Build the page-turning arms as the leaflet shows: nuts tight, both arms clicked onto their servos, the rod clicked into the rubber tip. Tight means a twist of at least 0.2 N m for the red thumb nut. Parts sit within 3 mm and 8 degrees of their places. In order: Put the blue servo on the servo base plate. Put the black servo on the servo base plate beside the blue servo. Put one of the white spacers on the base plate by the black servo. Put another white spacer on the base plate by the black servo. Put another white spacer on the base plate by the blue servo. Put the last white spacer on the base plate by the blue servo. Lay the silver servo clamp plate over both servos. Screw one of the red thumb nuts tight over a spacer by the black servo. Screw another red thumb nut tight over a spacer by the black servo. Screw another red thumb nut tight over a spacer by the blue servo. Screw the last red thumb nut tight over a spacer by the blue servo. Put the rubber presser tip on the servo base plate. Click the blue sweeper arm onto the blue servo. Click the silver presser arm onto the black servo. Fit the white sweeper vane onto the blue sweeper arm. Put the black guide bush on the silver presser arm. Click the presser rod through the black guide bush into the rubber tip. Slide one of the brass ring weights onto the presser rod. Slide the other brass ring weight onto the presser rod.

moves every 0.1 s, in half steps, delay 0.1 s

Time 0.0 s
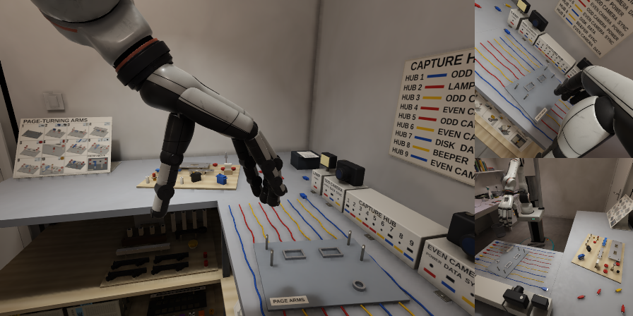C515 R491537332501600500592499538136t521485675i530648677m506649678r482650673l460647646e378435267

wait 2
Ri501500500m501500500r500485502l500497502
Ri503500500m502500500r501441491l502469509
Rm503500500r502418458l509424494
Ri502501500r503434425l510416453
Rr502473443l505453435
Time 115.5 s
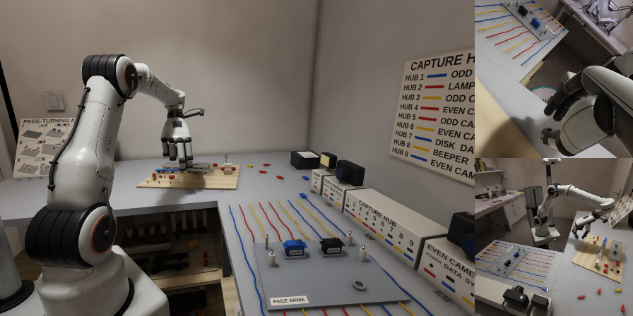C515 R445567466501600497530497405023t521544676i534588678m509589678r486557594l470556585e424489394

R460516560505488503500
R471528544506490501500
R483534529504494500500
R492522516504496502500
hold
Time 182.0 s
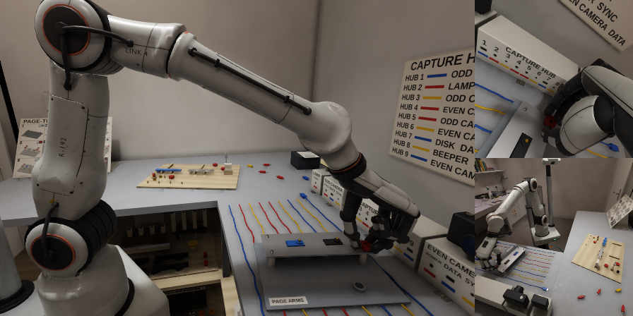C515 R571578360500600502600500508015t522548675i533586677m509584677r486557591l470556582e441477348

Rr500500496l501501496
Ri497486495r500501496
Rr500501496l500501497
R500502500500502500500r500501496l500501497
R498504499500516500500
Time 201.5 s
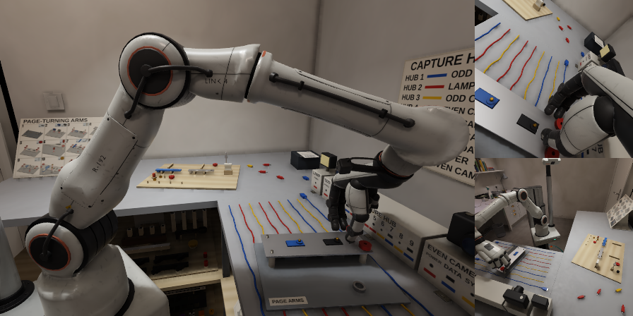C515 R565577371500600502493498600028t521544676i534590678m509596680r486558589l469556580e472492343

R562502502t500499500m500491497
R531500523
R495500540i499492498m500501500l501500500
R468496527r500500501
R456496502i500499500r500500502l501499502
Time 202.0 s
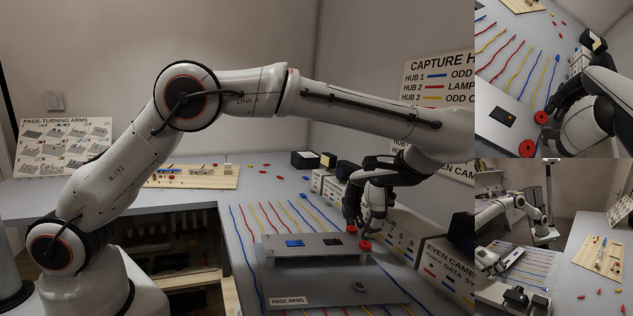C515 R575578376499600501494499600025t521543676i534590678m509588677r486558590l469556581e481499345

R448496496t502501500i500501500r500500502
R447498502t505504500
R462498483i500501500
R485498459
R520498465r500500501l500500501
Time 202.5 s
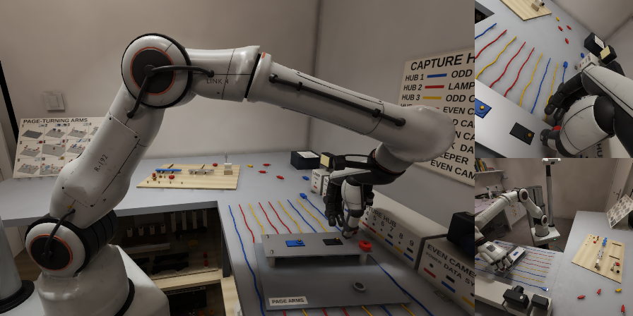C515 R564578375501600501494499600026t522543677i534590678m509590678r486558592l470555583e470490345

R547498491t499499500
R565500500
R562502502m499492498
R532500521
R495498540i498492499m500499500
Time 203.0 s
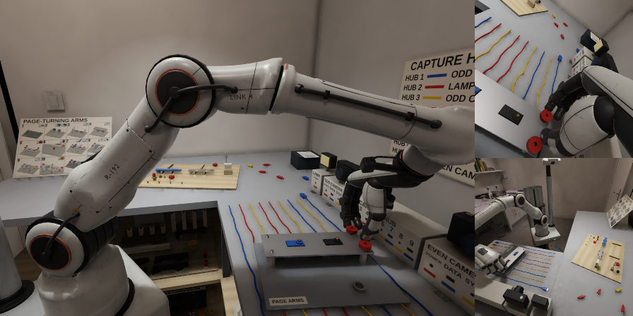C515 R575577372499600502493498600029t521543677i535596679m509590678r486558593l470555584e481499343

R466496527m500501500
R453496503i500499500r500500501
R450498497i500501500
R450498501t505504499
R463498481t505506499i500501500
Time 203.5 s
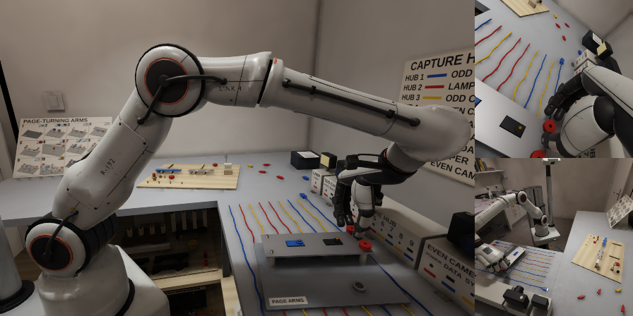C515 R568578376500600501494499600030t518538677i533589678m509590678r486557594l470555584e474493345

R486498457t503505499
R520498465t500501500
R547500491t499499500
R565500500
R562500502m499491497
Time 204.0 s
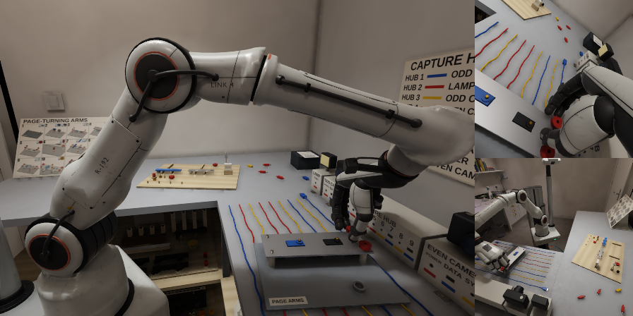C515 R570577372500600502493498600028t523545676i534592678m509595679r486557594l470555584e478497343

R531500523i499495499m500496499
R495500540i499492498m500500501
R466496527
R454496501i500500501m500501500
R450496497i500501501
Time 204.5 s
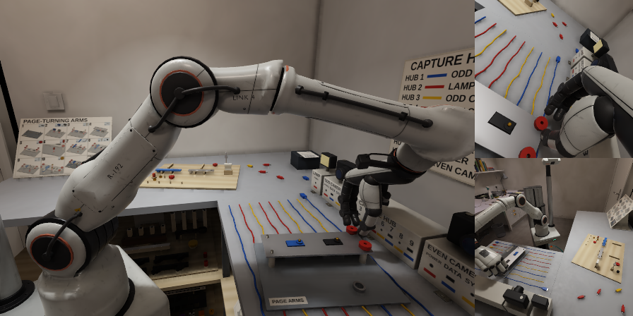C515 R573578377500600501493499600027t520541676i534589677m509590678r486558594l470555584e478497345

R450498501t504504500i500501500
R463498481t504506500
R486498457
R520498465t500501500
R547500491t499499500
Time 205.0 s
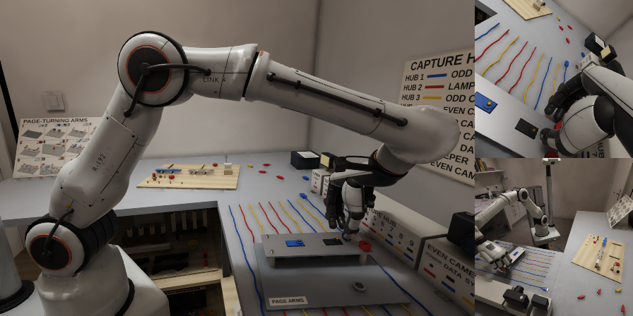C515 R564577372501600501494499600025t522544677i534590678m509590678r486558594l470555584e470490344

R565500500
R564500499m499491498
R542500497t499498500i499495499m500496499
Ri498492498m500499500
Ri499492498m500501500
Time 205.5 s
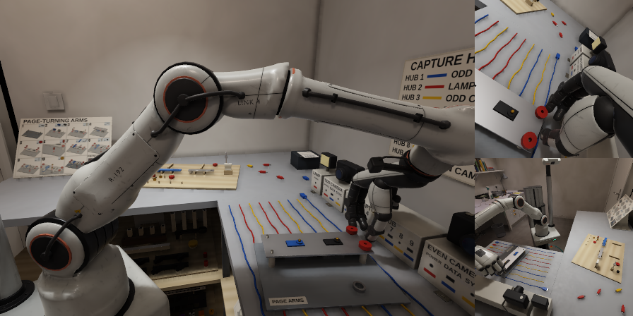C515 R577577372499600502493498600027t522543677i534595679m509589678r486558594l470555584e482501343

R497498496i499493499
R497498501m500501500
R488498523
R476498542
R463496528i501499499
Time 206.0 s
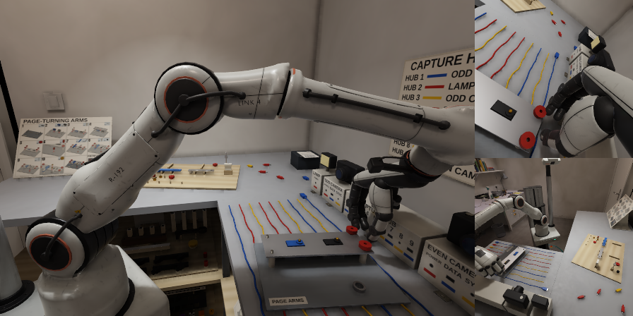C515 R577578373500600502494498600025t521542677i533587678m509590678r486558594l470555584e481500344

R454496501i501502500
R448498496t503502500i501504501
R450498501
R464498482t504506499
R486498457
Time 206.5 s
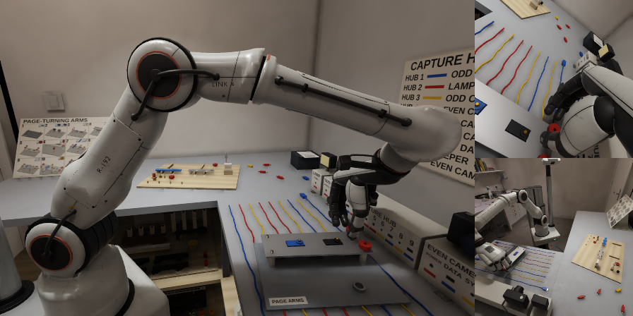C515 R566577376500600501494499600028t521541677i534590678m509590678r486558594l470555584e471491345

R520498465t500501500
R547498491t499499500
R565500500
R562502502m499491498
R532502521i498495499m500496499
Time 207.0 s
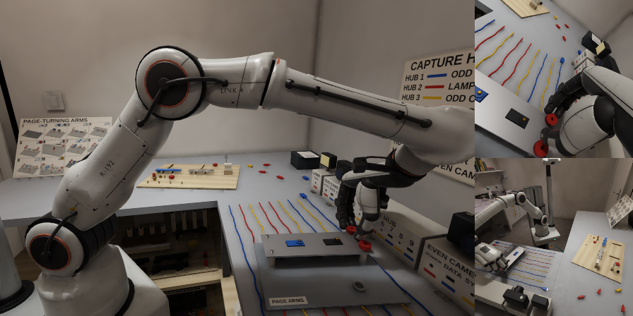C515 R572577372499600502493498600028t522544676i535595679m509592678r486558594l470555584e478496343

R495500540i498492498m500499500
R468496528m500501500
R453494503i500499500
R448496496t502501500i500501500m500501500
R448498500t505504500
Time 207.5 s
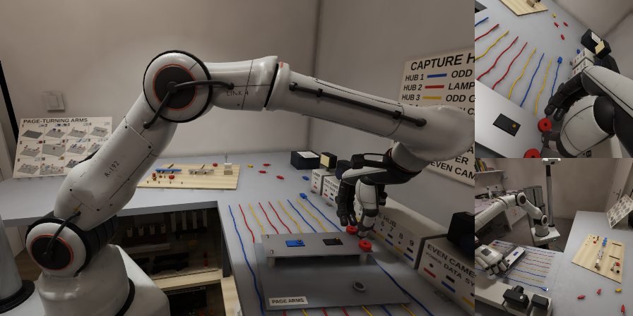C515 R571577376500600501493499600028t517540677i533589678m509589678r486558594l470555584e476495345

R463498481
R486498457
R522498466t500501500
R547500491t499500500
R565500500
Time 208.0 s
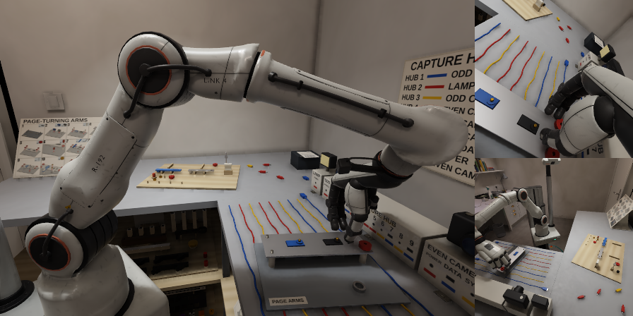C515 R567577371500600502493498600029t522544677i533590678m510597680r486558594l470555584e474494343

R562500502t499499500m499491497
R532500521m500496499
R493500539i499492499m500499500
R468496528m500501501
R456496502i500499500
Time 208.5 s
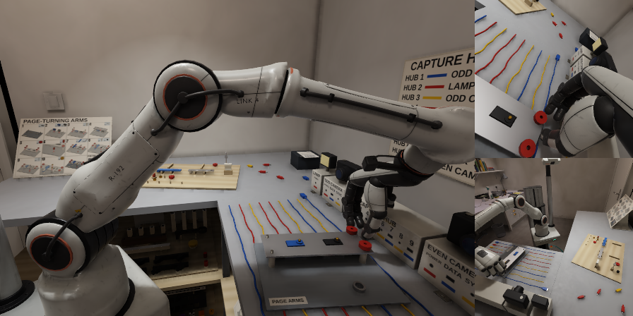C515 R575578376499600501493499600025t521543677i534590678m509589677r486558594l470555584e480499345

R449498494i500501500m500501500
R448498500t505504500
R464496482t505505499
R486498457t502503499
R520498465t499500500
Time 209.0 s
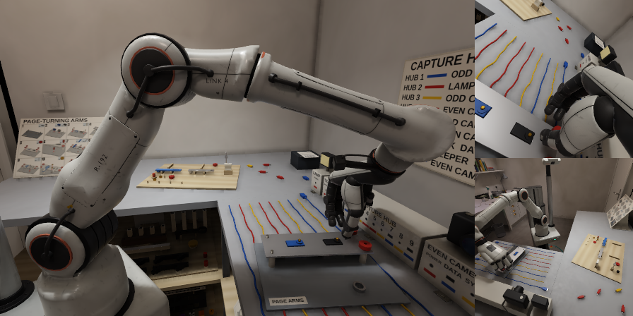C515 R564577375501600501494499600026t522543677i534590678m509590678r486558594l470555584e470490345

R547500491
R567502501m499494498
R564502502m499491497
R532500521t499498500m500496499
R493498539i498492498m500500501
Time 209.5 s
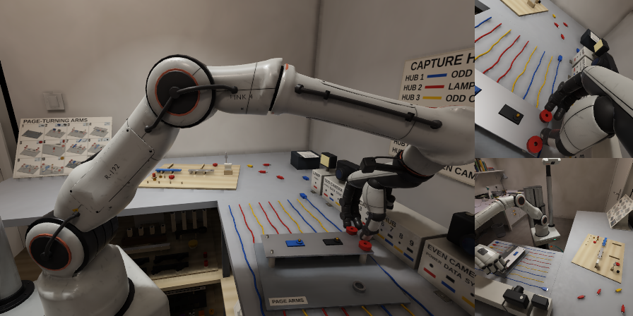C515 R575577372499600502493498600029t521543677i535596679m509590677r486558594l470555584e481499343

R466496527m500501501
R456496502i500499500
R450496497t502502500i501501501
R453498503t504504500
R488498496t504505499i500501500
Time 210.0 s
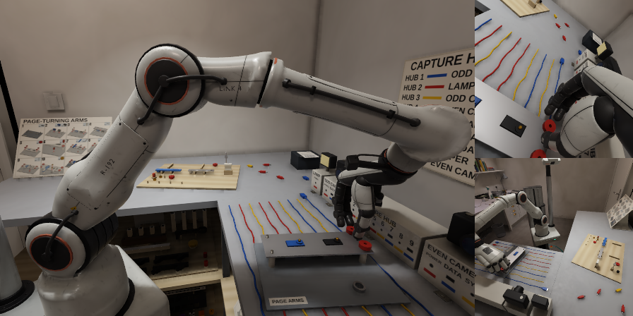C515 R568578376500600501494499600030t518539677i534589678m509590678r486558594l470555584e474493345

R527498482t502504500
R529498483t500501500
R510500494
Rt499499500
hold
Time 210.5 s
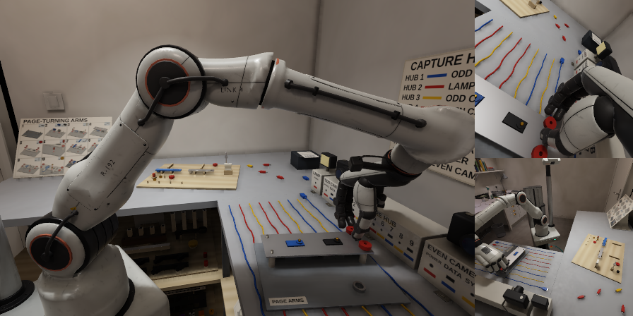C515 R570578374500600502493498600025t522544677i534590678m509590678r486558594l470555584e476495344

R496496500
R482498500
R471498496
R467498485
R476498477
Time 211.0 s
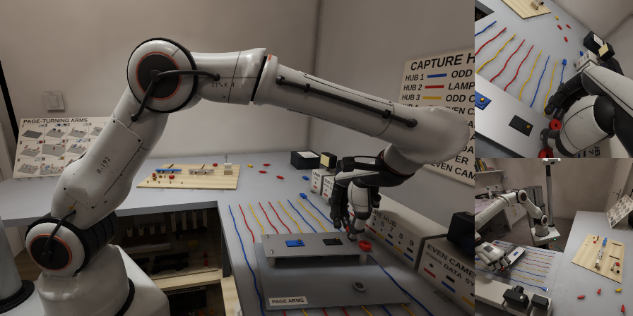C515 R566577373500600501493499600026t522543677i534590678m509591678r486558594l470555584e473492344

R509498482
R546498494
R565500500m500493497
R564500502m500490496
R532500521t498497500i499495499m500495498
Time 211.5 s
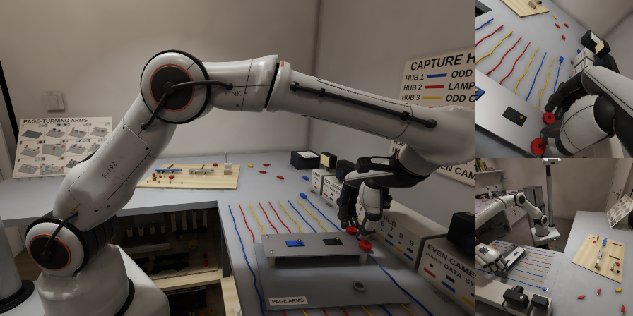C515 R573577372499600502493498600028t522544677i535597679m509590678r486558594l470555584e478496343

R493500539t499499500i499491498m500500501
R466496527m500502501
R456496502i500499500
R450498497i500501500
R450498501t504504499
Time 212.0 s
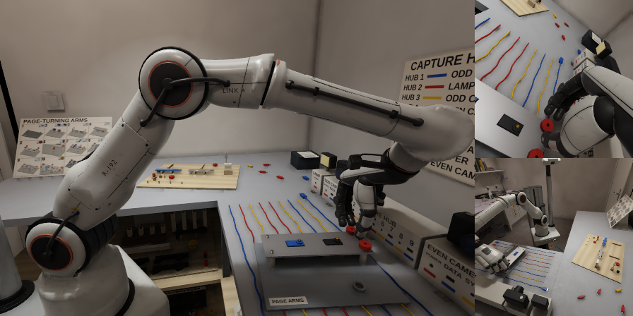C515 R570578376500600501494499600028t518540677i534589678m509590678r486558594l470555584e476495345

R464496482t504505499i500501500
R485498459
R519498467t500501500
R547500491t499499500
R566502498
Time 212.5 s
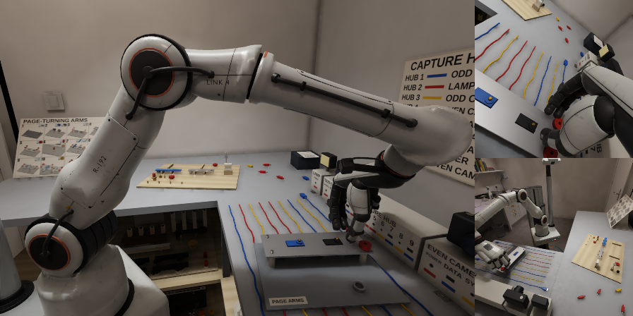C515 R566577371500600502493498600028t522544676i534590678m510597680r486558594l470555584e471492343

R564502502m498491497
R532500521
R493498539i498492498m500499500
R466496527m501501501
R456496502i500499500
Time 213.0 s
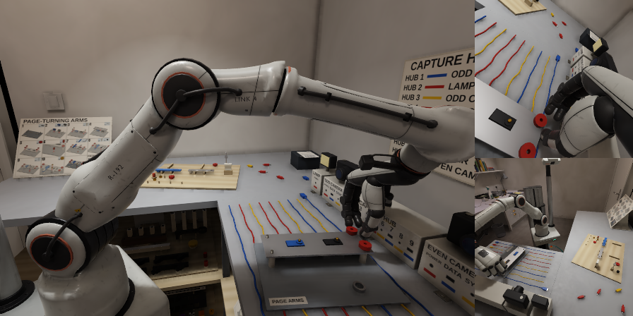C515 R574577377499600501493499600025t521543676i533589677m509589677r486558594l470555584e480499345

R450498497i500501500m500501500
R448498500t504504500i500501501
R463496481t505505500
R486498457t502503500
R520498465
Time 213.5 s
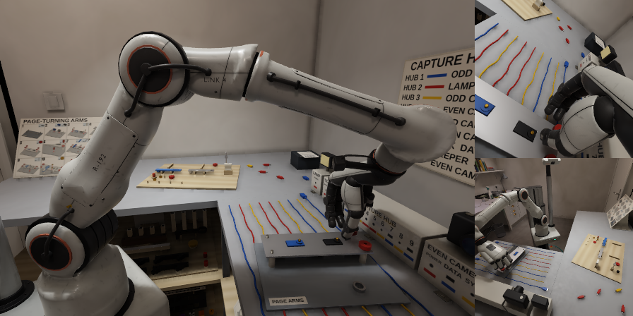C515 R564577373501600501494499600026t522543677i533590678m509590678r486558594l470555584e470490345

R547500491t499499500
R567502501
R564502502m499490498
R532500521
R495498540i499492498m500499500
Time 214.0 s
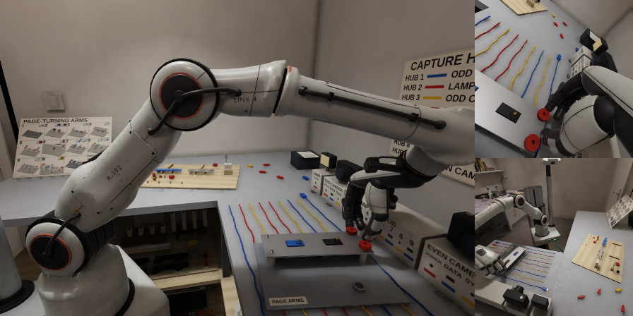C515 R576577372499600502493498600028t522543677i534595679m509589678r486558594l470555584e481499343

R468496528i500496498m500502500
R456496502i500499500
R448498496i500501501
R448498505t503504499
R467496508t504505499
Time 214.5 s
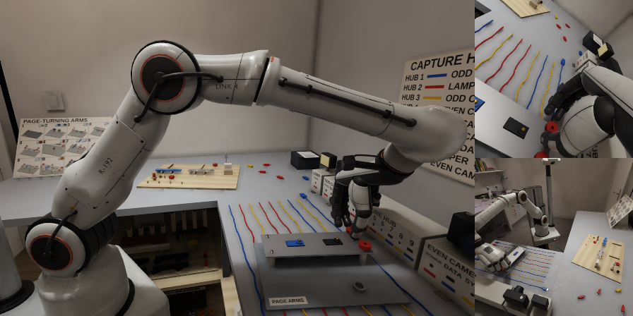C515 R565577376500600501494499600028t520541677i534590679m509590678r486558594l470555584e471491345

Rt502503499
Rt500500501
Rt499499500
R497498496
R493498474
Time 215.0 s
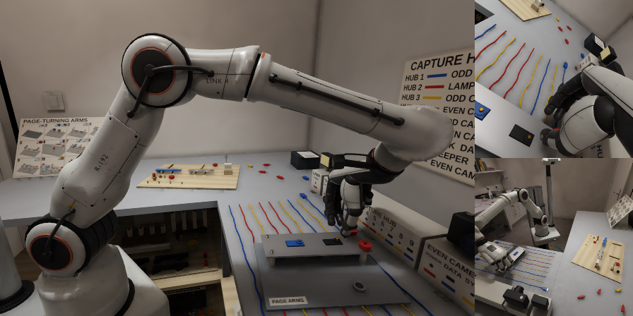C515 R564577377500600501493499600026t522543677i534590679m509590678r486558594l470555584e470491345

R497498453
R520498465
R547500491
R565502500m499493498
R563502503m499490497
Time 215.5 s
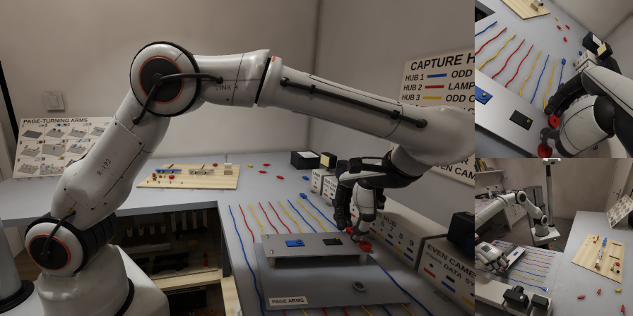C515 R570577371499600502493498600028t523545676i534591679m509596680r486558594l470555584e474494343

R531500523t498497501i499495498
R493498539t499499501i498491497m500499500
R466496527m500502500
R456496502i500499500m500502501
R450498497i500501501
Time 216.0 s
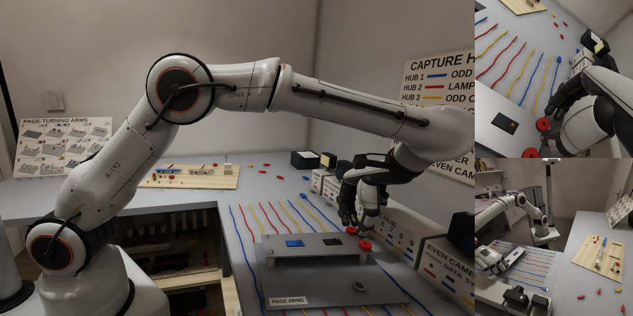C515 R571578376500600501494499600028t518540677i533589677m509590678r486558594l470555584e476495345

R450498501t504503499
R463496484t503504499i500501500
R485498459t502503499
R520498465t500501500
R548500489t499500500
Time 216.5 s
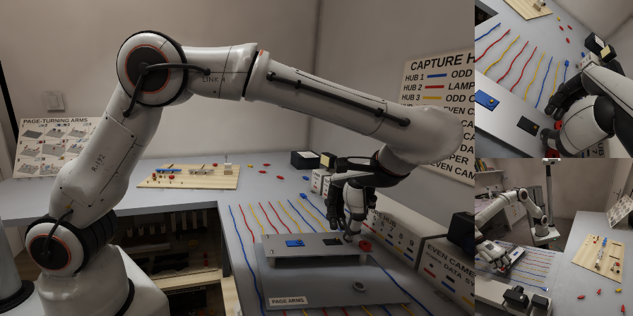C515 R564577371500600502494498600027t522543676i533590678m509594679r486558594l470555584e470490344

R565502500m499493497
R563502503m499490496
R532500521t499497500i499495499m500495498
R496500538t500499500i498491498m500500501
R468496528m500502501
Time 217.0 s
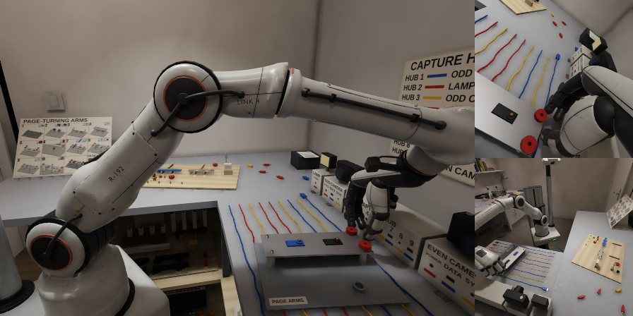C515 R576578374499600502493498600025t521543676i534591678m509588677r486558594l470555584e481500344

R455496504i500500501
R448496496
R448498500t504504500i500501500
R464498482
R488498458
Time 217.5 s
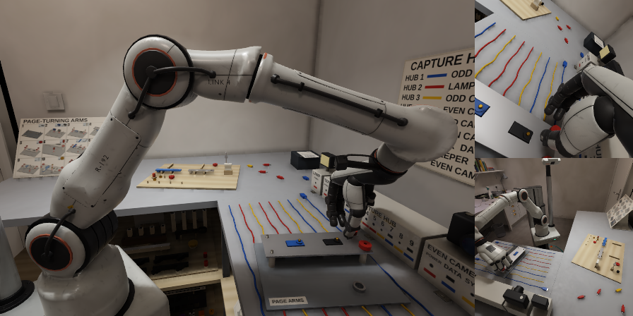C515 R564577376500600501493499600026t521543677i533590678m509590678r486558594l470555584e471491345

R520498465
R548500489t500499500
R565502500m499493498
R564500502t499499500m499489497
R535500520
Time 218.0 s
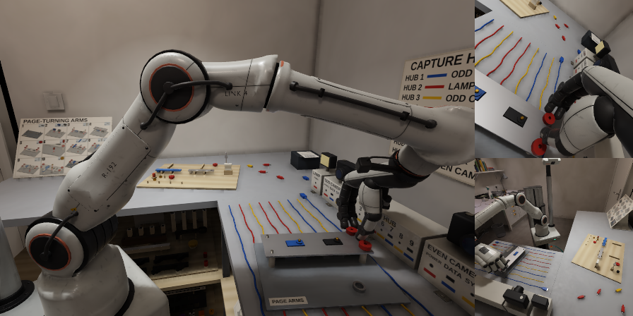C515 R573577372499600502493498600028t523544676i535597679m509591678r486558594l470555584e478496343

R495502540t499499500i499492498m501500500
R466498527i500496499m500502500
R454496501i500499500m500502501
R449496494t502501500i500501501
R453496505t505503500
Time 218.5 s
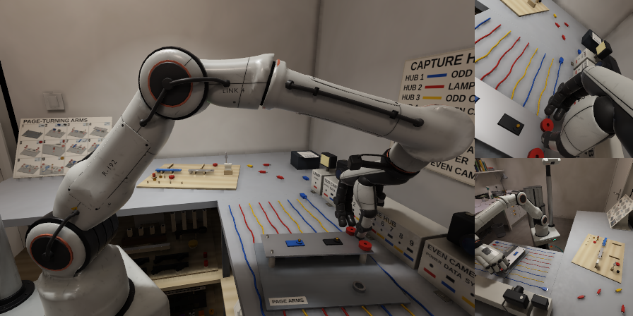C515 R568578376500600501494499600029t519540677i533590678m509590678r486558594l470555584e474493345

R490496497t503504500
R527498482
R528500481t499500500
R510500494
hold
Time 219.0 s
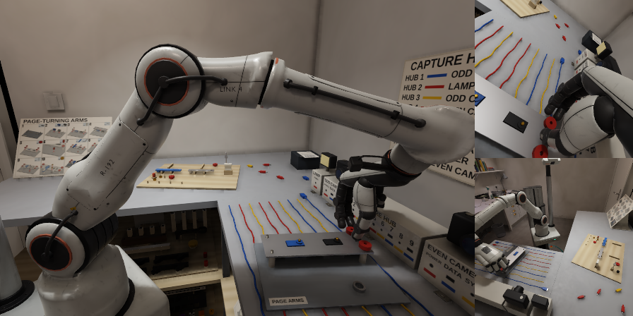C515 R570577374500600502494498600026t522543677i534590678m509590678r486558594l470555584e475494344

hold
R498502499t500501500i500499500m500499500
R497506496
R496506498
hold
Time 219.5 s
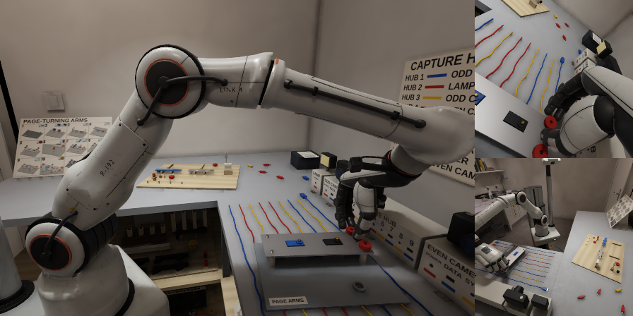C515 R570578373500600501494499600024t521544677i534590678m509590678r486558594l470555584e476495344

hold
Rt500505500i500494500m500494500
hold
Rt500506500i500493500m500500499
R498506499t500506500i500499500
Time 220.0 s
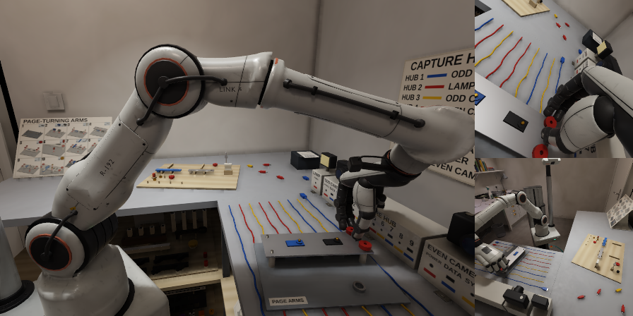C515 R570578374500600501494499600018t521546677i534585679m509587679r486558594l470555584e475494344

Rt501506498i499496498m500494498
Rt502518494i498490496m499487496r500500497l500501497
Rt503528489i497483494m499482493r500500496l501501496
Rt503531488i497483494m499483493r500500496
Rr500500496l501501496
